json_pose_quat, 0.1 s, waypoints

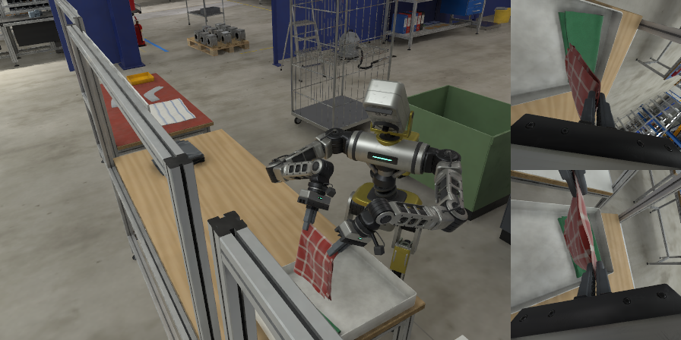R 543 -114 1100, 64 4 -77, 71 -41 57, 4. L 615 10 1098, 30 -56 -77, 71 -41 57, 5. Base. Camera 1518 358 1977, -71 -49 -51, -54 84 -6
{"right": {"position": [0.543, -0.114, 1.100], "rotation": [0.170, 0.786, 0.517, 0.293], "gripper": 0.004}, "left": {"position": [0.615, 0.010, 1.098], "rotation": [0.337, 0.840, 0.424, 0.005], "gripper": 0.005}, "base": [0.000, 0.000, 0.000]}

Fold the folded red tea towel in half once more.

{"right": {"position": [0.543, -0.115, 1.100], "rotation": [0.171, 0.786, 0.517, 0.293], "gripper": 0.003}, "left": {"position": [0.615, 0.010, 1.099], "gripper": 0.004}}
